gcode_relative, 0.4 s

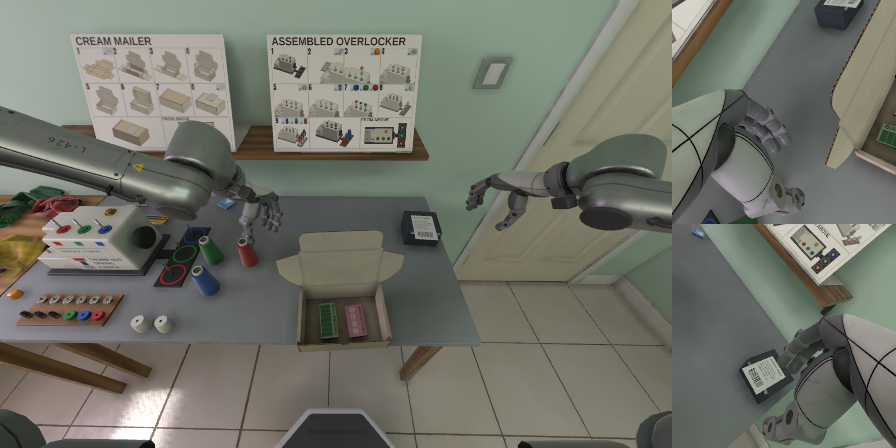R 547 -361 1053, 6 4 -100, 88 47 7, 60, tips 12 13 134, 25 89 135, 7 89 136, -11 90 131. L 506 172 1035, -23 12 -97, -86 44 26, 51, tips 13 -17 134, 25 -85 135, 7 -84 135, -12 -85 131. Base. Head 0 46. Camera 135 -1 1449, 69 0 -72, 0 -100 0

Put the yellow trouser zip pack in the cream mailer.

T1 G91 G1 X0.0 Y0.0 Z0.0 A0.0 B0.0 C0.0 S60.5
T2 G91 G1 X0.0 Y0.0 Z0.0 A0.0 B0.0 C0.0 S103.7
T2 M100 (thumb) -6.9 51.4 -17.8
T2 M100 (index) -0.4 -50.4 -20.5
T2 M100 (middle) 0.1 -52.5 -19.6
T2 M100 (ring) -0.1 -52.0 -18.5
